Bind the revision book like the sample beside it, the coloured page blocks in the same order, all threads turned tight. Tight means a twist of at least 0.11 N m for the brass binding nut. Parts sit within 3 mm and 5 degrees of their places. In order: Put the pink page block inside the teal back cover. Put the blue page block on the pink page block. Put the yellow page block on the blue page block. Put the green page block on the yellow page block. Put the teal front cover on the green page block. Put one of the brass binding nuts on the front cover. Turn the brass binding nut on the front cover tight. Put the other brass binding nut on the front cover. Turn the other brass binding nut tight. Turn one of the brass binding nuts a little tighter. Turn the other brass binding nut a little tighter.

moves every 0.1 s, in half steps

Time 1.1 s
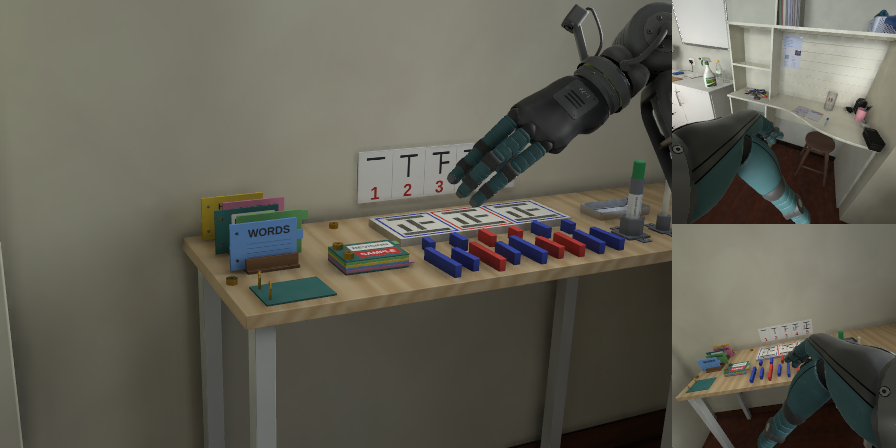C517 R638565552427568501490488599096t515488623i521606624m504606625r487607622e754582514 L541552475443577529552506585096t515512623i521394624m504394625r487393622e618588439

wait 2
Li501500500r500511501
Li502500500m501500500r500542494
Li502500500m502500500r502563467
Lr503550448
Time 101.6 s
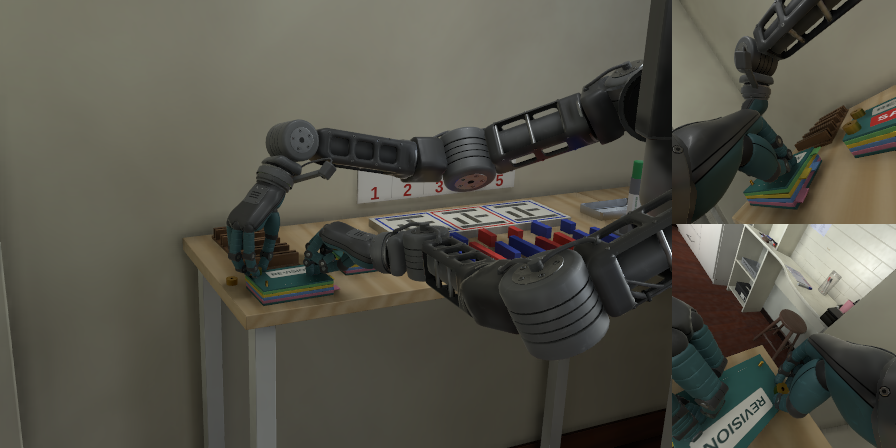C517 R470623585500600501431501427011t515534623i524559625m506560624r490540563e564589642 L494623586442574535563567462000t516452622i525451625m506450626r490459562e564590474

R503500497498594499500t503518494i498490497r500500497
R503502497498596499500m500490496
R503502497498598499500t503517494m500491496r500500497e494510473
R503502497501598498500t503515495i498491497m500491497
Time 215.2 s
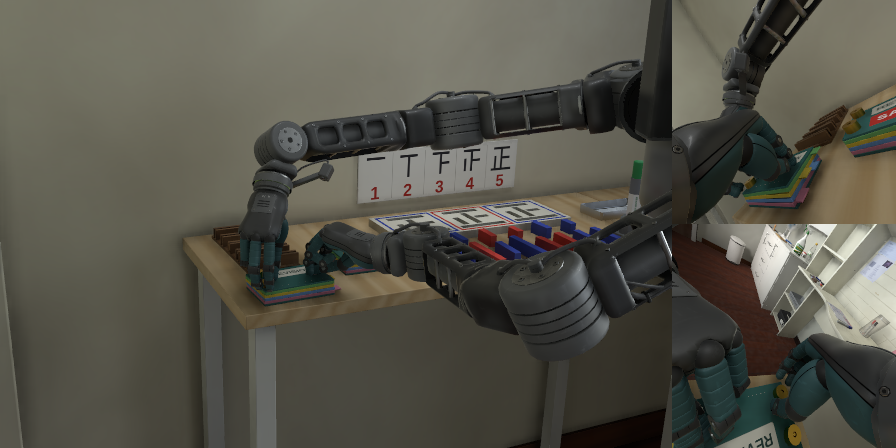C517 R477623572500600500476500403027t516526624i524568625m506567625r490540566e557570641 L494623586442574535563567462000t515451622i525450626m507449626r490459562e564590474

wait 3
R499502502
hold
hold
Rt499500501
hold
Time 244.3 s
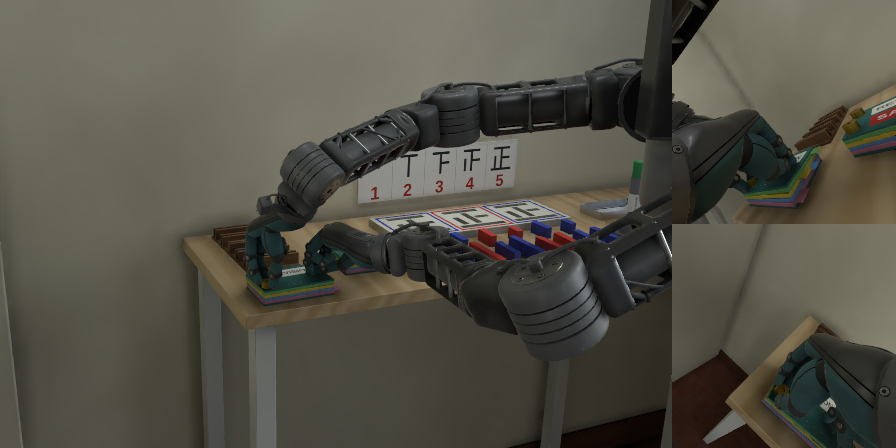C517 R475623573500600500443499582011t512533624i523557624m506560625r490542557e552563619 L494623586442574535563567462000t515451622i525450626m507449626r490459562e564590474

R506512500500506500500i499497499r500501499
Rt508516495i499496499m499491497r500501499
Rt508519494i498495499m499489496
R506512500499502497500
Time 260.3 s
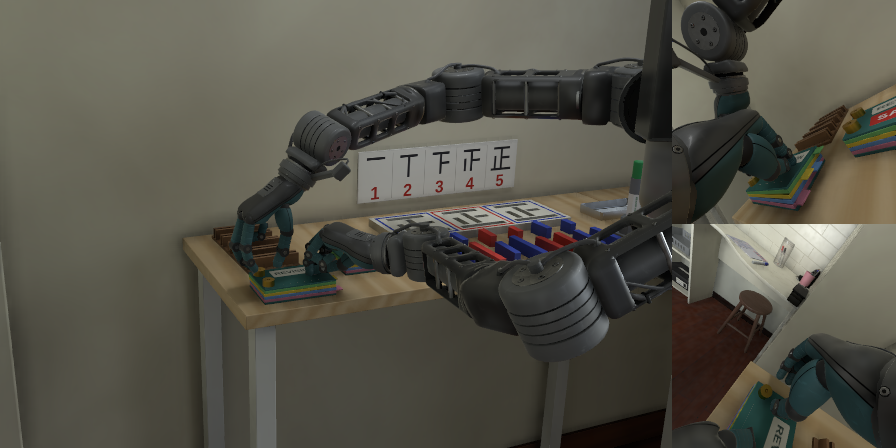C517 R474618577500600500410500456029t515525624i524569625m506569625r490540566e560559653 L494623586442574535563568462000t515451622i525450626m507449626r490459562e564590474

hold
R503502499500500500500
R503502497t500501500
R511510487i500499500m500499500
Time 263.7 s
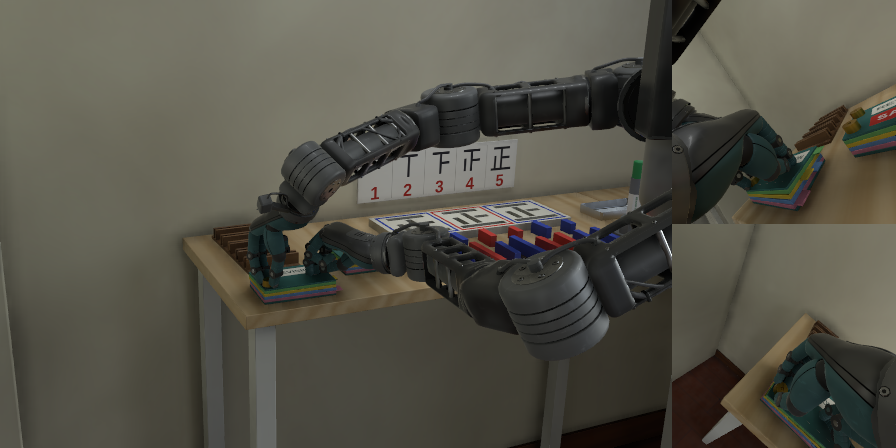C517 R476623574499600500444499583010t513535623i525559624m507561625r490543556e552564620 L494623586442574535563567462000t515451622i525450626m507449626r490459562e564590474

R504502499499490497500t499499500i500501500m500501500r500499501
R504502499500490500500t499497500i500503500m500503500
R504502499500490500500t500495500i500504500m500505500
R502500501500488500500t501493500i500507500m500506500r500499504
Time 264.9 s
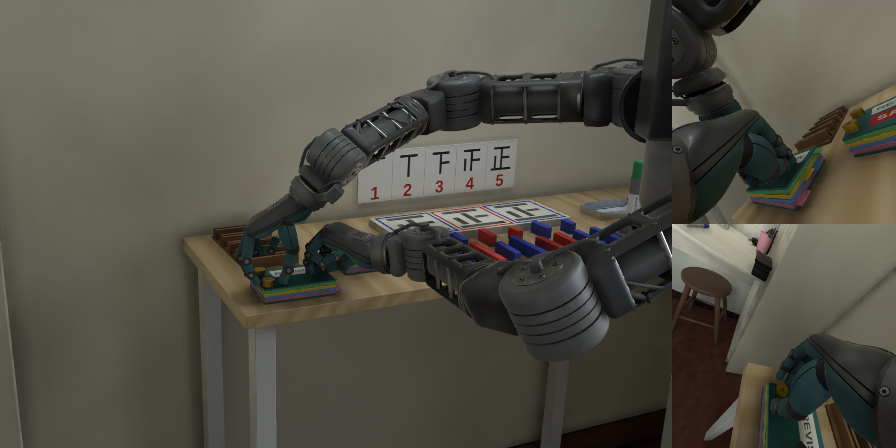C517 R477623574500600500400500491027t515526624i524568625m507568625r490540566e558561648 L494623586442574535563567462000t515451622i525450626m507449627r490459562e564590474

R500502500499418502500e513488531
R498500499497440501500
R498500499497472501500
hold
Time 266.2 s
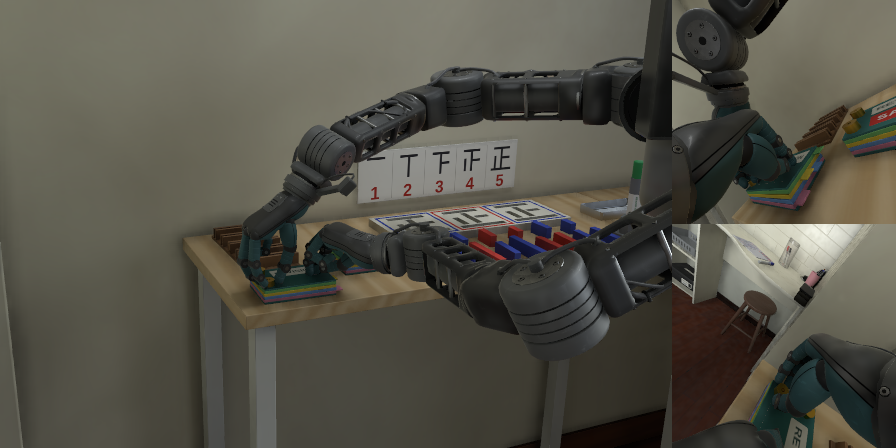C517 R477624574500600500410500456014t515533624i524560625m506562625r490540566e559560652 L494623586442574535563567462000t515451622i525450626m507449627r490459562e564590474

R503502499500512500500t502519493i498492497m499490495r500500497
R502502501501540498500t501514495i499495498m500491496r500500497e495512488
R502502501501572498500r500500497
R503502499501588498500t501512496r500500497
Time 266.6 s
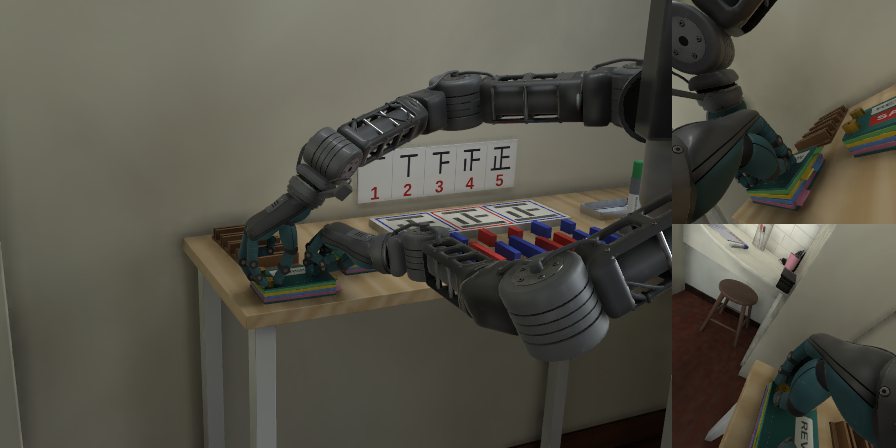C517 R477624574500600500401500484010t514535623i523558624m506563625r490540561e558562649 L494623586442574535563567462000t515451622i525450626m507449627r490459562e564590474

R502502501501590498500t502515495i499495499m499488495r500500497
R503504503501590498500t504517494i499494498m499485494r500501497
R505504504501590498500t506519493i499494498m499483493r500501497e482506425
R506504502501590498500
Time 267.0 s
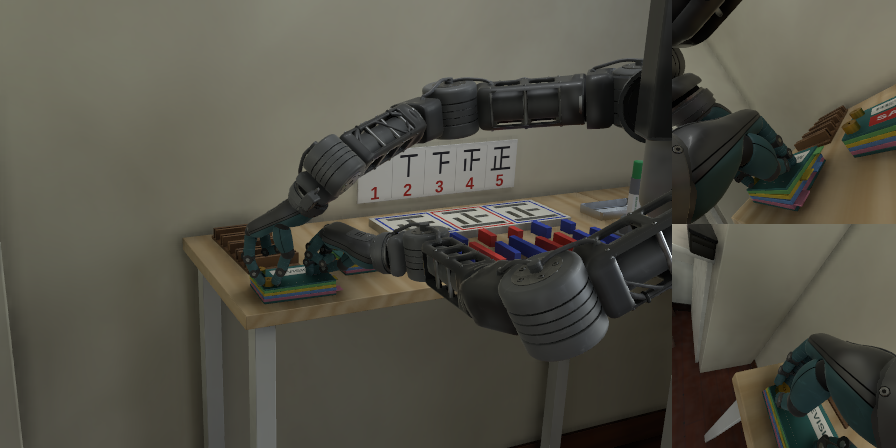C517 R476623574500600500412500548010t512536623i524557624m507564625r490541558e554563635 L494623587442574535563567462000t515451622i525450626m507449627r490459562e564590474

R506506500501584498500t506520493i498493498r500501498
R508506501501554498500t502516494m498481492
R510508503t502514495i499496499m498482493r499502499
Rt501510496m498486494
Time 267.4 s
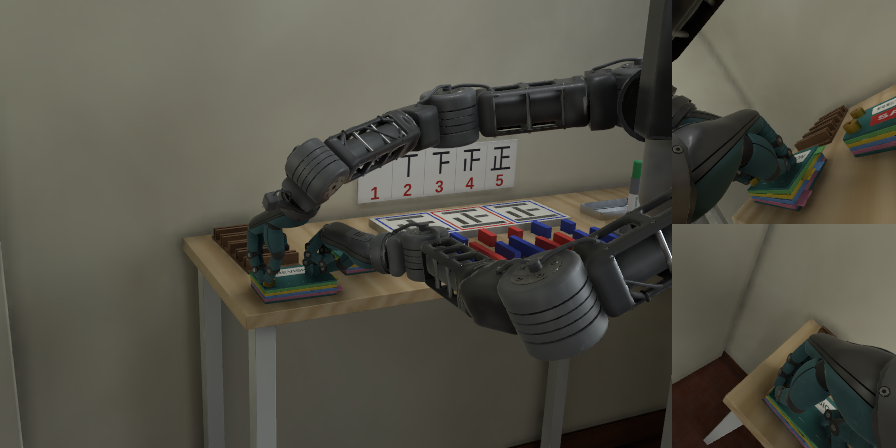C517 R476622574499600500438499578002t517542621i523553623m507565626r490543556e552565623 L494623586442574535563567462000t515452622i525450626m507449626r490459562e564590474

Rt500508497i500499500m498487495
Rt500505498i499500500m499491496
R510508503501496498500t500502500i499500500m500497499
R510504503501492498500t500499500i500501500m501501500
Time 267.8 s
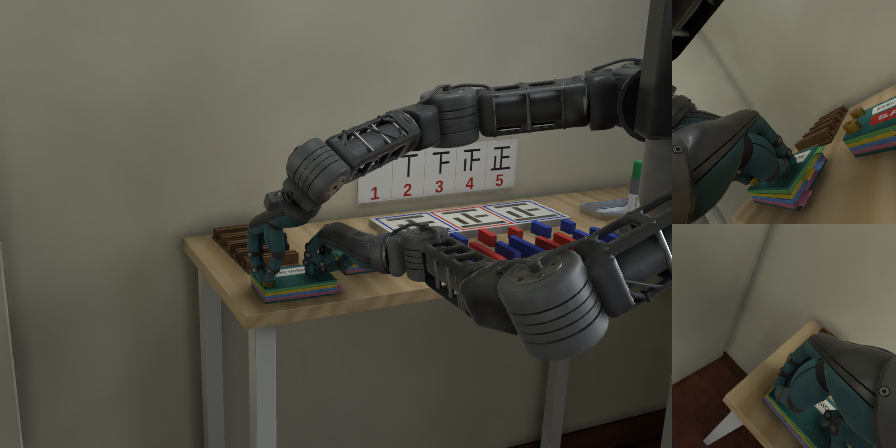C517 R476622574498600500437499577003t517543622i522554623m507566627r489544555e552565623 L494623586442574535563567462000t515452622i525450626m507449626r490459562e564590474

R510502503501490496500t500496500i500503500m501503500
R508502502501490496500t500494500i500505500m500504499
R506502502501490498500t499487502i500511501m499504499r501498504e500490513
R505502504501486498500t499488503i500513502m499502499r501497506
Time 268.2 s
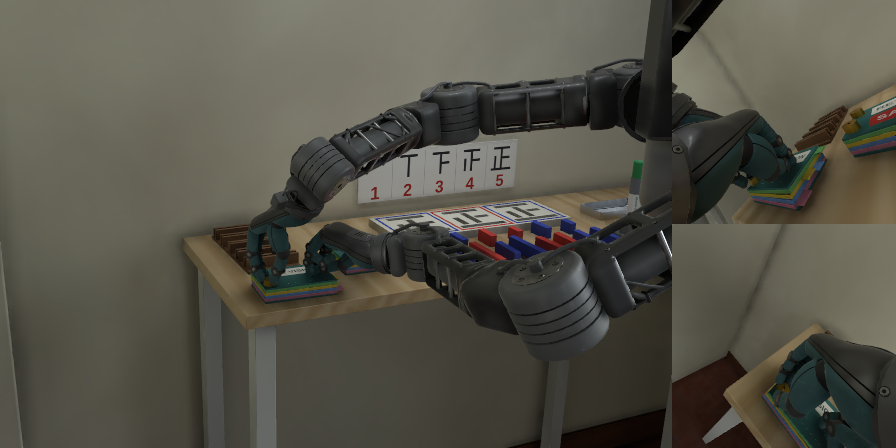C517 R477622574499600501431499572018t516533623i523562624m507571626r490542558e552564625 L494623586442574535563567462000t515451622i525450626m507449626r490459562e564590474

R503502505501458498500t499491502i501513502m499499499r501497506
R502502501498428499500i501505501m500497499r500499506
R502500501500412500500t499498500i500499500e517492583
R502500501500406500500i500497500r500500503
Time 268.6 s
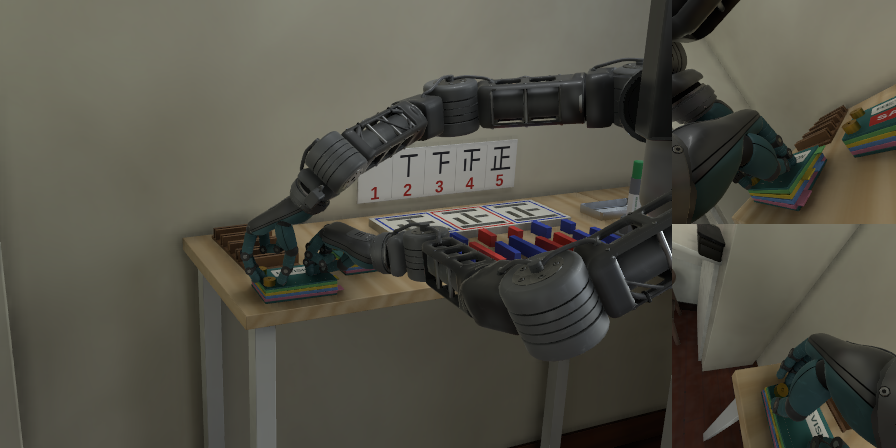C517 R477622574500600501404500528027t515527624i524569625m507568625r490540565e555562638 L494623586442574535563567462000t515451622i525450626m507449626r490459562e564590474

R501500498499404502500e523492572
R503500499497406501500r500500501
R500502500497412501500e518494543
R500506500497418501500
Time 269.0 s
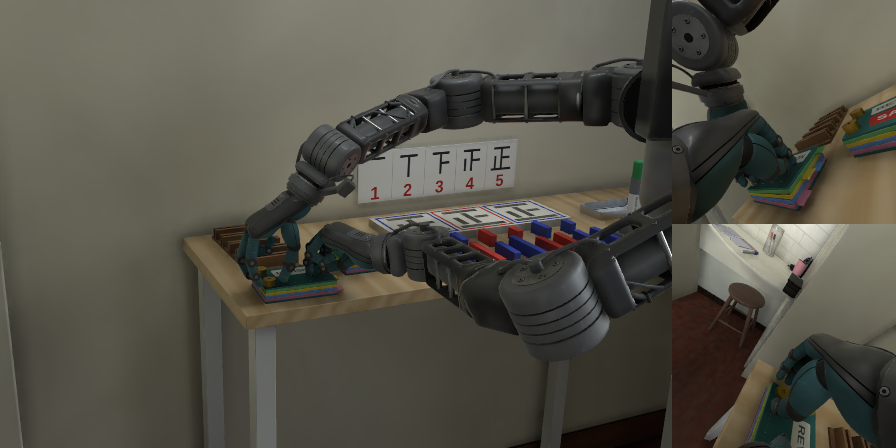C517 R477623574500600501405500468026t515527624i524568625m507568625r490540566e559561651 L494623586442574535563567462000t515451622i525450626m507449626r490459562e564590474

R498504499499440502500
R499502497499472502500
R501500498
hold
hold
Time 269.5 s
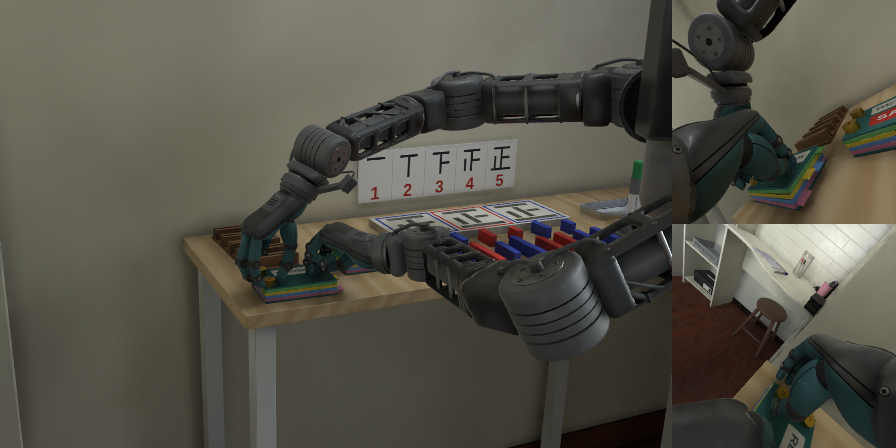C517 R477623574499600500417499444026t515527624i524568625m507568625r490540566e560562652 L494623586442574535563567462000t515451622i525450626m507449626r490459562e564590474

hold
R502502501501502498500t500503500i500495500m500495500
R503504503501506498500
R502502501500508500500t500503500i500495500m499495500
R502502501500508500500t500503500i500496500m499495500
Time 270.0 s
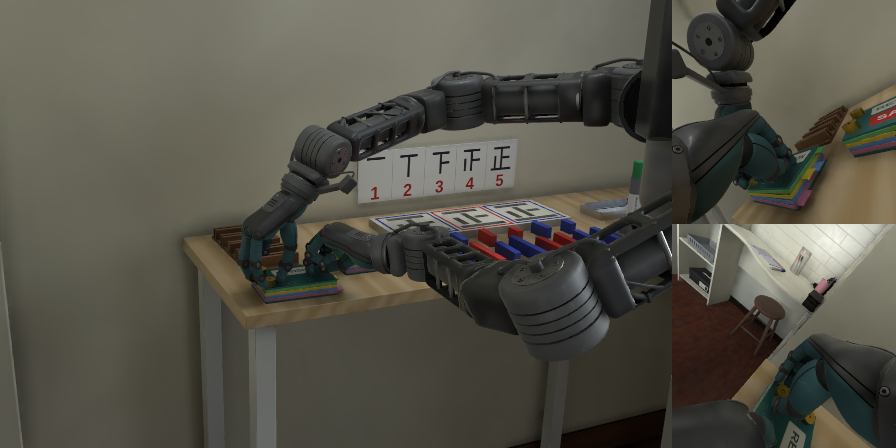C517 R477624575500600500416500446020t515529624i524563625m507564625r490540566e560562652 L494623586442574535563567462000t515451622i525450626m507449626r490459562e564590474

R503502499498506499500i500497500
R503502499498506499500t500503500m501500500
R503502499500506500500t501500500m500499499
R503502499500512500500t501509498i499495499m500494498r500500499
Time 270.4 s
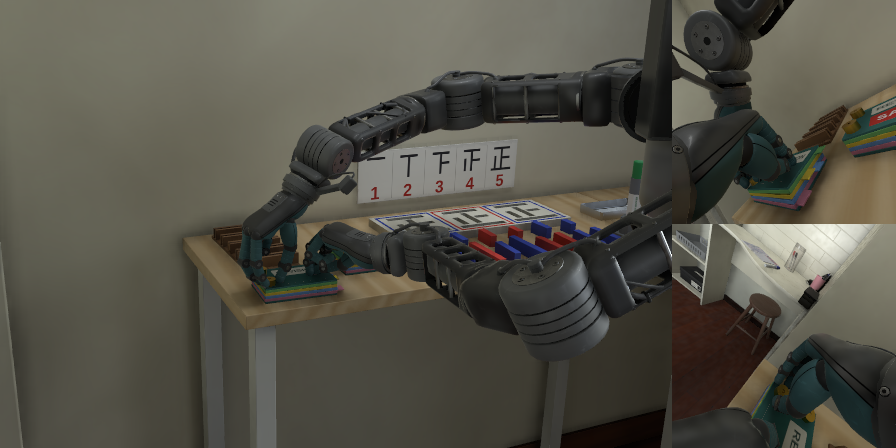C517 R477624575500600500413500451016t515530624i524560625m506562625r490540566e560562652 L494623586442574535563567462000t515451622i525450626m507449626r490459562e564590474

R503504497501540498500t502518494i498491497m499489496r500500497e495510488
R503506499501572498500t503524491i498489495m499487494
R503506497500586500500t503519493i499492497m499489495r500500497
R504508501501590498500t502520493i499493498m500486494r500500497
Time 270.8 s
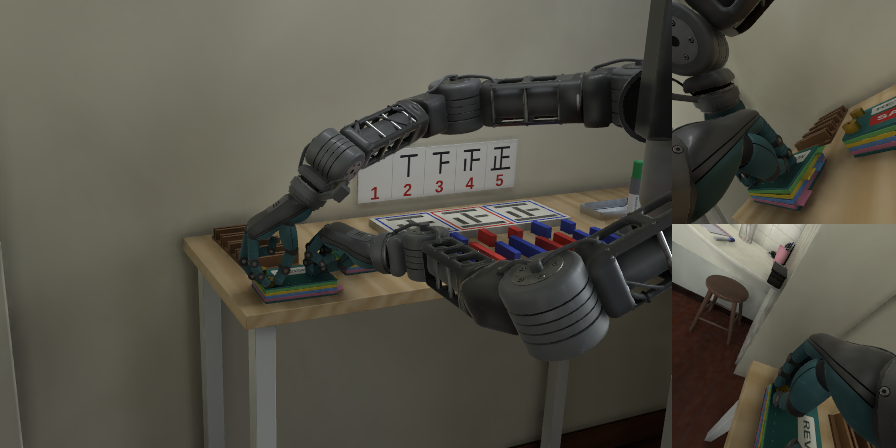C517 R477624574500600500400500493007t516535623i523553623m506562625r490540563e558564648 L494623586442574535563567462000t515451622i525450626m507449626r490459562e564590474

R503508503501590498500i499496499m500484494
R505510504501592498500m499485494r500500497e480506426
R506512506501592496500t499512496i500499500m498486495e484508419
R508514507501584496500t498504499m498487496r500501497e486506418
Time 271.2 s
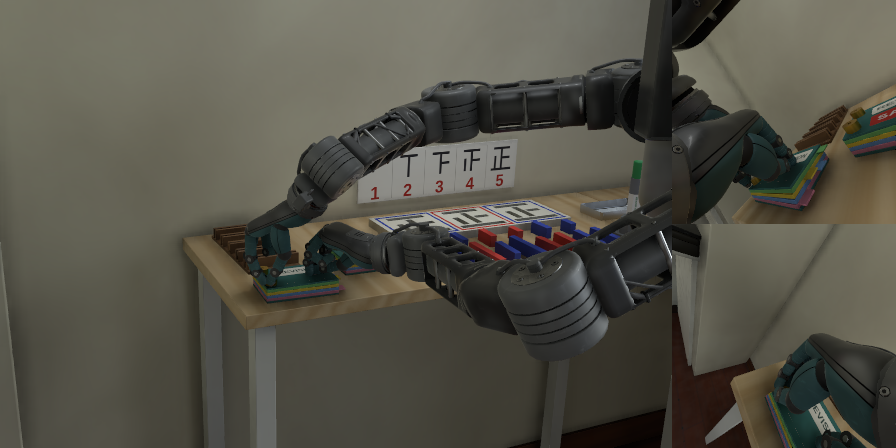C517 R476623574499600499417500556000t518542621i522552623m506559625r490540559e554565633 L494623586442574535563567462000t516452622i525450626m507449626r490459562e564590474

R511510504501554498500t499503499i500499500m500492498e492508445
Rt499499500i501500500m500496499r500501498e498506480
Rt499497501i500501501m500499500r500501499
Rt498495501i500502500
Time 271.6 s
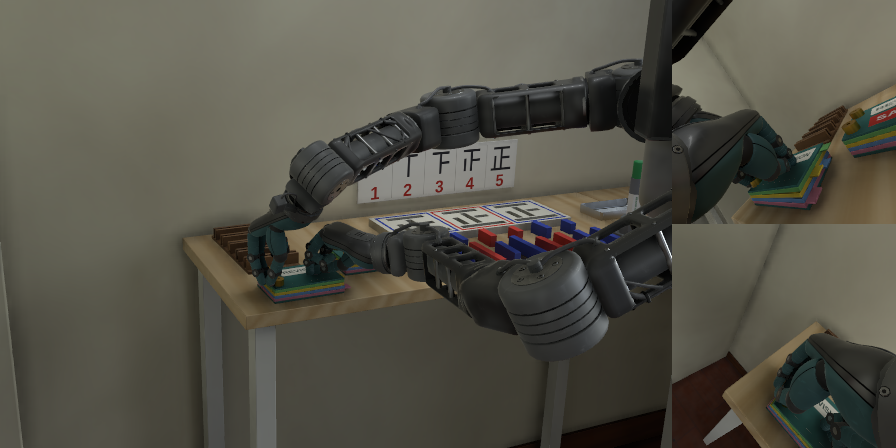C517 R476624574499600500433499574000t517541622i523553624m506555624r490542557e553566626 L495623587442574535563567462000t516452622i525450626m507449626r490459562e564590474

Ri500502501m500501501r500500501
R508508501501496498500t499492502i501506501m500505501r500500503
R508508501501492498500t499486502i501514501m500513501r500499505 L501510496
R508506502501492498500t499483501i500515500m500514501r500498507 L501496496
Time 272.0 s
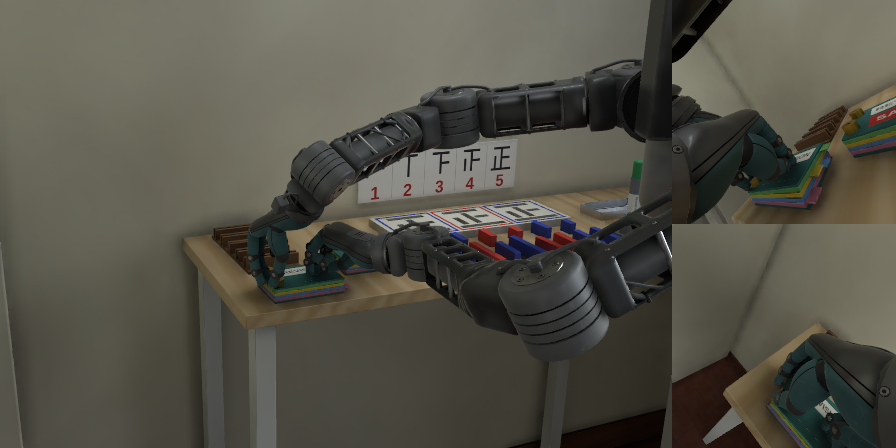C517 R477624574499600500431499572010t517535623i524560625m506560624r490542560e553566627 L495623587442574535563567462000t515452622i525450626m507449626r490459562e564590474

R506502502501492498500t498483501i500514500m500516501r500499507 L501478498
R505490497t498485501m500513501 L499460497t500504501i499501499m500501498e489474494
R500476500t499495500m500511501 L499450497r500500501e487468494
R497478501500498500500t500499500m500503501 L498458499t500502500r500501502e491476495
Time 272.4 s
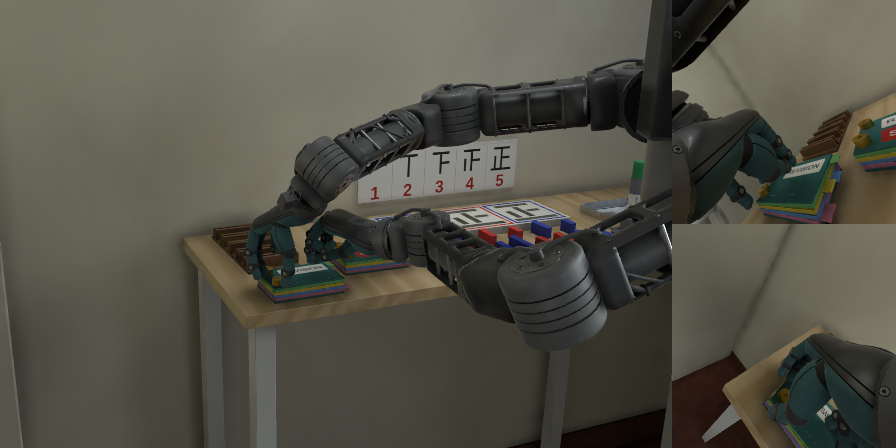C517 R477621574500600500428499570044t515517624i524574625m506577625r490541566e553564628 L495616586443574534564567462000t515454623i524451625m507449626r490459562e562586472

Rt500502500m500498500 L499472502t501498500i498503499m499504498r500500501e494484498
L502486501t501494498i498504498m499506497r500500499
Rm500497500 Lt501493498i498505498r500499498
Lt501502500i499501499m500502498r500500497
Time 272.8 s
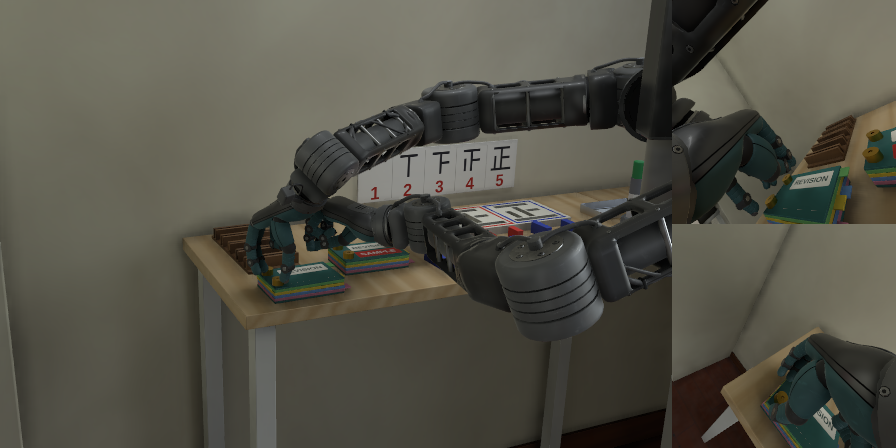C517 R477620574500600500428499569041t515519624i524574625m506575625r490541566e553564628 L495612586443574534564567462000t514453622i524451625m506450626r490459562e561583472

Rm500499500 Lt500504501i500499500m500501499r500499498
Lr500500499
Lt500502500i501500500
R498500499 Lm499501500
Lt500502500i501499500m499500500
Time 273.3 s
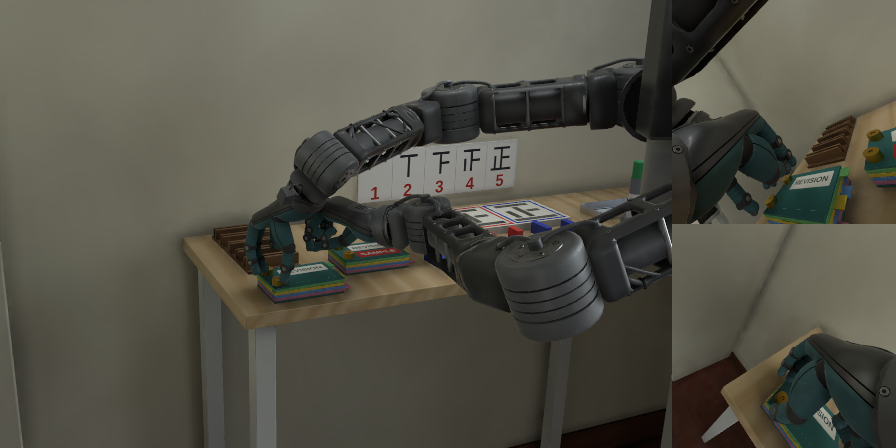C517 R477620574500600500428499569040t515519624i524574625m506574625r490541566e553564628 L495612586443574534564567462000t514454622i524451625m506450626r490459560e561583472

hold
Lt500502500
Lt500502500
hold
R502484501t500490500i500510500m500510500 L504486499t500506501i503494502m499497501
R506458502 L511460497t499519503i504483504m500485503r500501502
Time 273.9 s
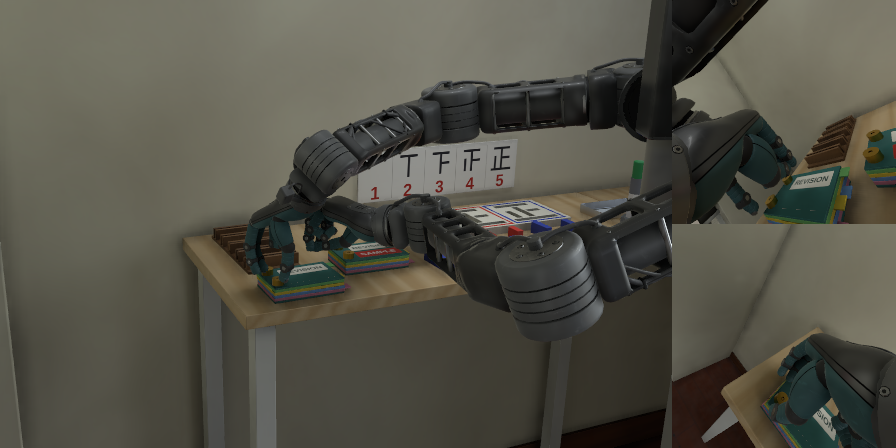C517 R477619574500600500428499569045t515517624i524577625m506576625r490541566e553563628 L495611586443574534564567462000t514456621i525451625m505449626r490459560e561583472

R512438502m500508500 L527444494t499533502i503468502m499473502r500501505
R525432500 L548444488t500531501i499470500m501473500r500501505e498474474
R536430499 L567452482i500480498m501482498e502476469
R542432501 L574456480i498491498m501489498e505482470
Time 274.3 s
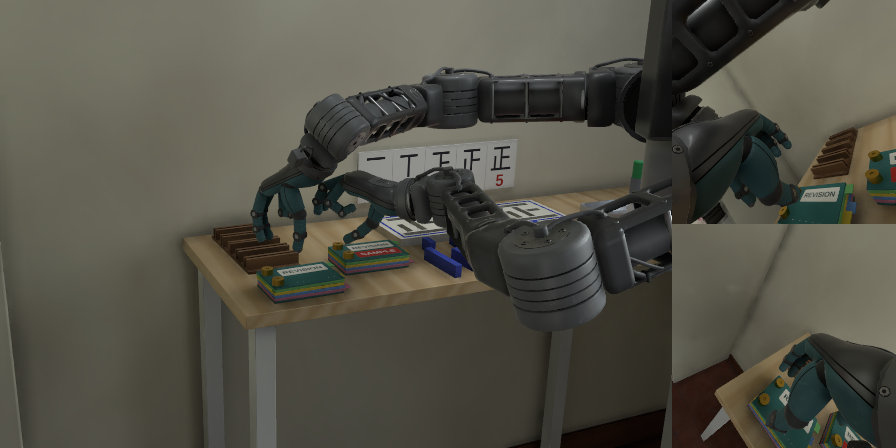C517 R482605575499600500428499569060t515509624i524584625m506584625r490541566e553558632 L505599583442574534564567462056t514490624i527418627m505420627r490460566e561578467

R535442501 L564462483t501502500i498497499m501495499e505488477
R523460501 L545472489e503492484
R513478500 L525486493
L509496497i499500499
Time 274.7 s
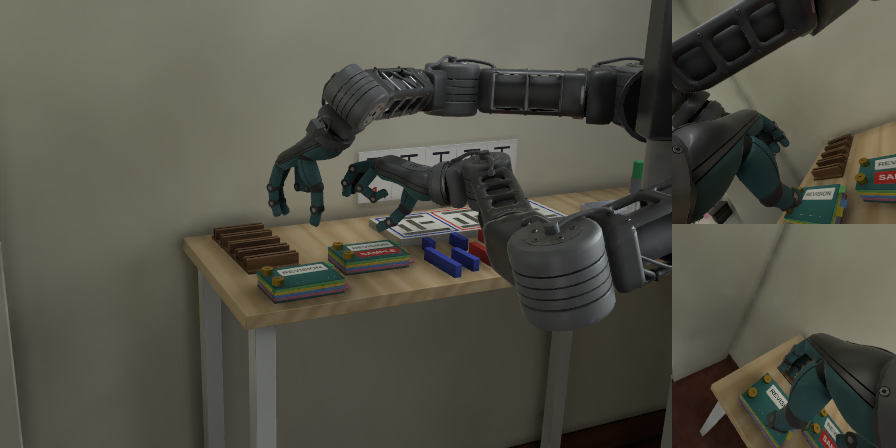C517 R487596575499600500428499569060t515509624i524584625m506584625r490541566e553554635 L515593581442574534564567462062t514492624i525415626m506415626r490460566e562576463

R502498501 Lt501499501i499501499m501501499
hold
hold
hold
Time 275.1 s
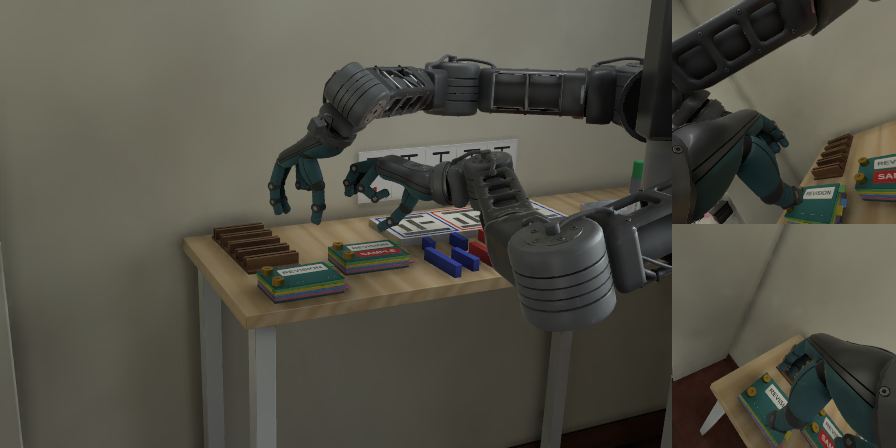C517 R488595575500600500428499569060t515509624i524584625m506584625r490541566e553554635 L515593581443574534564567462060t515491625i524416625m507416625r490460566e562576463

hold
hold
hold
hold
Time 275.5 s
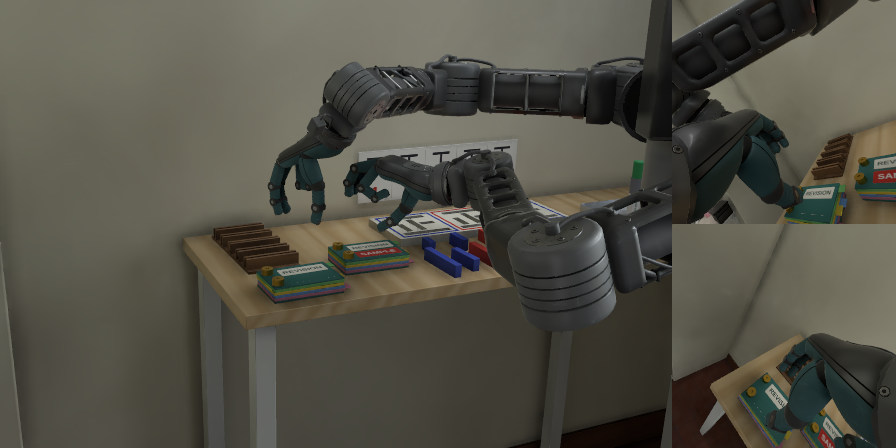C517 R488595575500600500428499569060t515509624i524584625m506584625r490541566e553554635 L515593581443574534564567462060t515491625i524416625m507416625r490460566e562576463

hold
hold
hold
hold
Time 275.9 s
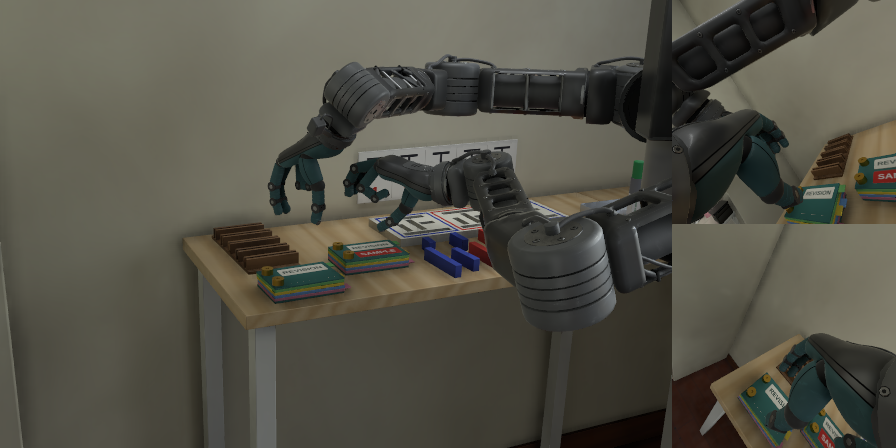C517 R488595575500600500428499569060t515509624i524584625m506584625r490541566e553554635 L515593581443574534564567462060t515491625i524416625m507416625r490460566e562576463

done
